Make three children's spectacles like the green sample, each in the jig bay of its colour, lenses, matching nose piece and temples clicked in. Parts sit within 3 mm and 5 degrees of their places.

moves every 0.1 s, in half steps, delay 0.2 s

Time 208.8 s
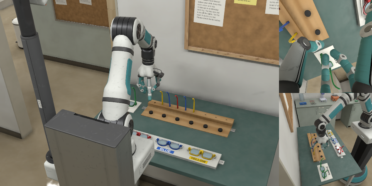C534 R501749632497599489403500524021t500482646i608465634m511515646r489515646l388464629e482638554

R552538551
R528546526
R509540506
R499522498
R499506496501500498500
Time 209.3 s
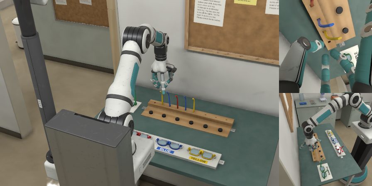C534 R515756646500599489403503525021t500482646i608465634m511515646r489515646l388464629e487650564

hold
hold
R503518488499498502500
R505536481497498503500
R505534481497498503500
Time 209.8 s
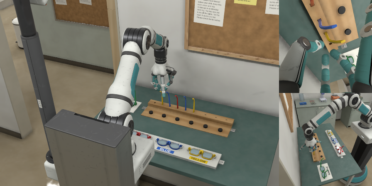C534 R515759646501599490403503525021t500482646i608465634m511515646r489515646l388464629e488652565

R503524482
R502510486
hold
R501498496
Rt500501500i505498495m500499500r501499500
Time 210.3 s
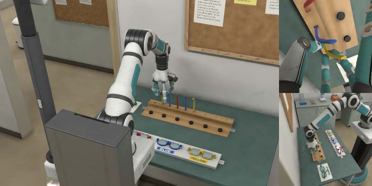C534 R516766642499599488403502524021t500482646i608465634m511515646r489515646l388464629e489653565

Rt500505500m498497500r503497500
hold
Rt500505500m497497500r503496500
Rt500505500m497496500r503496500
Rt500505500r503496500
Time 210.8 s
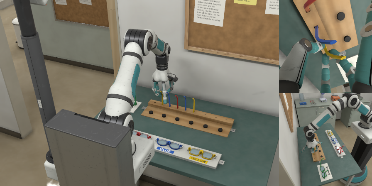C534 R516766642499599488403502524014t500486646i609465633m509513646r491513646l388464629e489653565

Rt500505500m497496500r503496500
Rt500505500m497496500r503495500
Rt500505500m496496500r504495501
Rt500505497m497496497r503496497
Rt500514490i501500499m491489491r509489490l502501502
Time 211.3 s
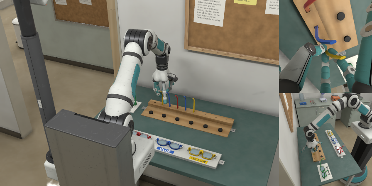C534 R516766642499599488403502524004t500492647i609465633m507509648r494508648l388464629e489653565

Rt500523481i498501501m487483484r514482482l504501504
Rt500525480i496501504m486482484r515481482l506502505
Ri496501503l506502505
Rt500518487i496501503m490487490r511484487l506502505
Rt500516489i496501503m491489491r510486489l506502505
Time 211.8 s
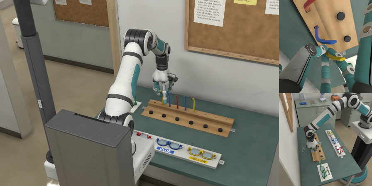C534 R516766642499599488403502524000t500494645i604466637m506507646r495507647l392465633e489653565

Ri495502503l506502504
R501494498i498501501l506502504
R501480496i499500500l507502504
R499464496i496501502m491489491l507502504
R499458496i495502503r511485488l507502504
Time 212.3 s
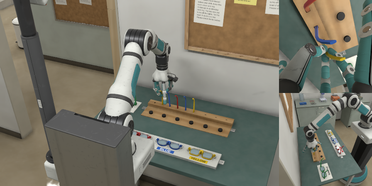C534 R516766642499599488403502524001t500494646i598468641m506507646r494507647l400468639e489653565

R501460496i494502503l507502504
R501476496
Ri496501502
R501498498i496501502m491490492
hold
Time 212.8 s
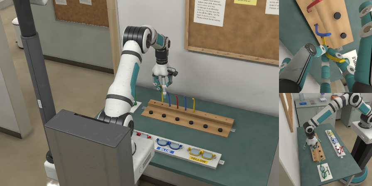C534 R516757642499599488403502524001t500494646i592470644m506507646r494507647l410471645e488648562

R500498494
R490498475
R477496448
R462496419501500502500
R451496398
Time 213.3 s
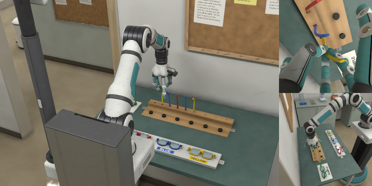C534 R515757640499599488403502524001t500494646i589471645m506507646r494507647l411471645e488647561

R452496388499502502500t500518487m490489491r512484486
R461496384t500520485m489487489r513482484
R489498381t500522483m488486488r514480483
R517496382499500502500t500523482m487485487r515479482
R546496390t500521485m489487489r514481484
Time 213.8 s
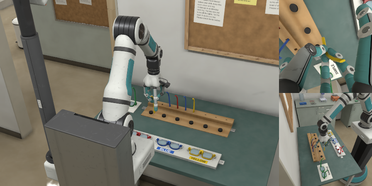C534 R503757613498599489403501525000t500494645i589471645m506507646r494507646l411471645e481630544

R569496398499502502500t500522483m488486488r514480482
R580496403499502502500m488485487r515479481
R583494406
R583494406500500500500
R583496408500502500500
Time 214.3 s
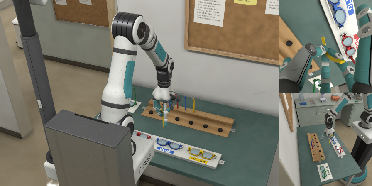C534 R518756581496599490403498526000t500494645i589471645m506507646r494507646l411471645e485621525

R582496410
R577496415
R556504436498500499500
R535510462
R517506484t499521485m489488490r514480483
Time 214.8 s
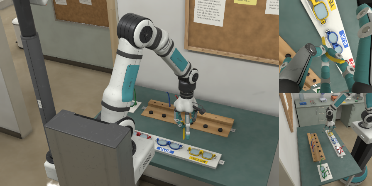C534 R540756557495599490404497527000t500494645i589471645m506507646r494507646l411471645e491620517

R505500495500500500500t499516489m492491493r512484486l501500500
hold
Rt499516489m492491493
Rt499516489l499500500
hold
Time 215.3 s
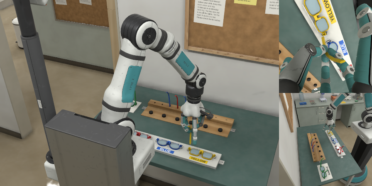C534 R543757554494599490404497527001t500494645i589471645m506508646r494508646l412471646e493620517

R498500499
hold
hold
hold
R498502491499496502500
R497508487501492504500
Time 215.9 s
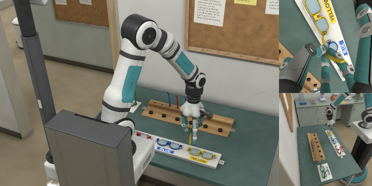C534 R543757554494599490404497526001t500494645i589471645m506507646r494508646l411471646e493620517

R499510489501494504500
R500512494t499516489m491492493r512483486
R501510498
R501508498
R501508498
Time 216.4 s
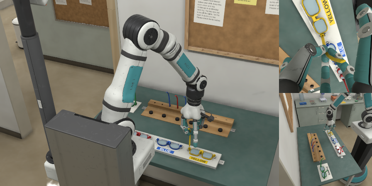C534 R543760552492599490403495523001t500494645i589471645m506508646r494507646l411471646e495621518

R499510498
hold
hold
hold
R501506498500498500500
